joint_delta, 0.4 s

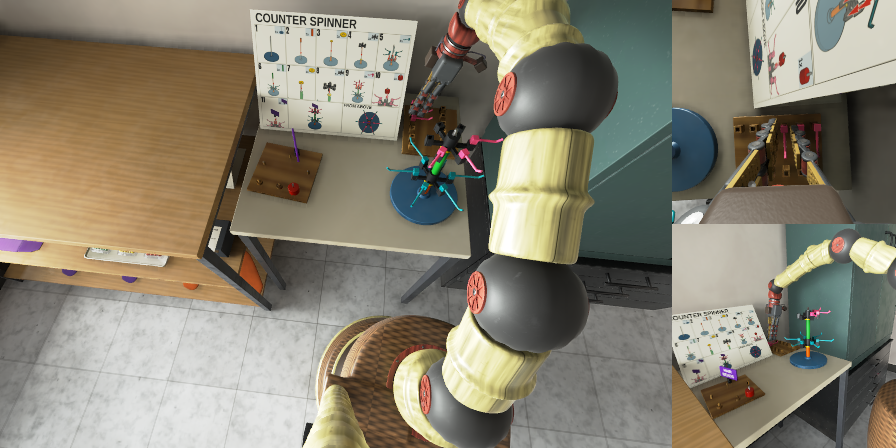R joints -6 32 21 60 13 67 -95, 746 139 86, -2 21 -98, 99 11 0, 20. Torso joints 3. Base. Camera 38 207 731, 41 10 -91, 24 -97 0

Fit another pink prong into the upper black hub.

R500507510505502479495500 B500500500
